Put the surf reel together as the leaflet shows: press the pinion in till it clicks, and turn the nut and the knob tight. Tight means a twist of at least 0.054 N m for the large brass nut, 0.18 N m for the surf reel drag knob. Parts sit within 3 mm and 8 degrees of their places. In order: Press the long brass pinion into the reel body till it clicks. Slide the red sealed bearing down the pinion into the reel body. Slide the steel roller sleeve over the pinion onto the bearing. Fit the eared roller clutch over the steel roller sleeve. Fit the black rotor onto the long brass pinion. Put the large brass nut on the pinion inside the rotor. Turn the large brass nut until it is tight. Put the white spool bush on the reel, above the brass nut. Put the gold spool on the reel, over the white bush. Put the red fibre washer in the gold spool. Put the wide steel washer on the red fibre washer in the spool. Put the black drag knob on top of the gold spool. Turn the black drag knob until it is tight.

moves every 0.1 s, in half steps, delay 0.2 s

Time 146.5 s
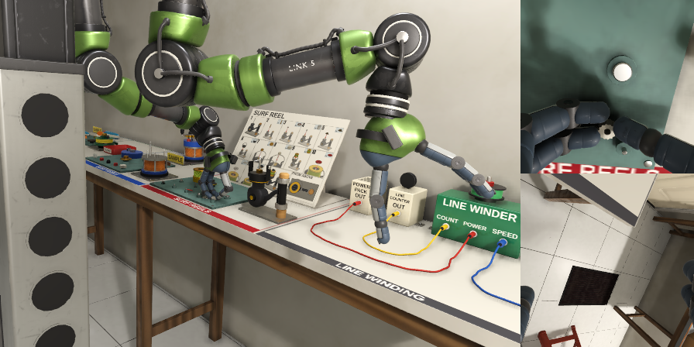C512 R563539385552582475581444486126t500425646i512574647m488574647e466498418 L473584540500600500572500431006t500513629i512493630m488488631e401499496

L500486500
L500492500
hold
hold
hold
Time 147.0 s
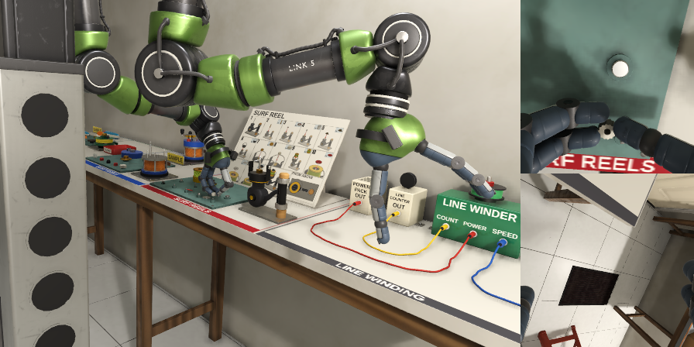C512 R563539385552582475581444486126t500425646i512574647m488574647e466498418 L473582540500600500572500431006t500513629i512493630m488488631e401499495

L498482500
L498462500502500500500
L498434500502504502500
L500416498502510502500
L504410496502522502500
L507418495504538504500
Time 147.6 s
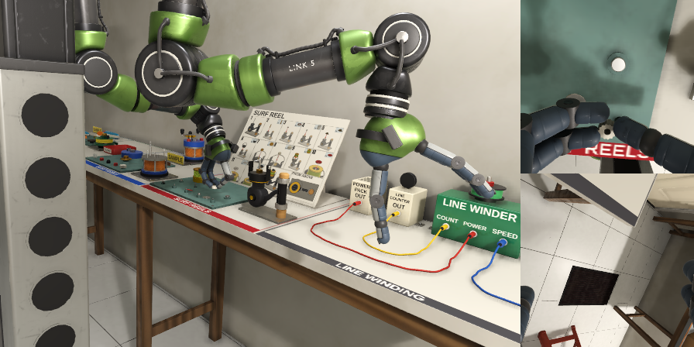C512 R563539385552582475581444486126t500425646i512574647m488574647e466498418 L473574540500600501571501430006t500513629i512493630m488488631e399499494

L511434493507554507500
L513452491513566509500
L517466490519572510500
L515478489525574508500
L515482489529574507500
